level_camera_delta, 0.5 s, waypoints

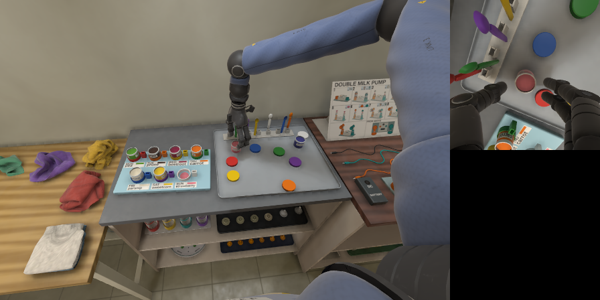R 53 637 685, 0 100 0, 47 0 -88, 69, tips 0 -47 176, 15 45 178, -15 45 178. Base. Head -15 46. Camera 720, 0 72 69, 100 0 0

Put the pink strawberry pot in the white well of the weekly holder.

R501519501500500500490t500505500i500495500m500495500 B500501500
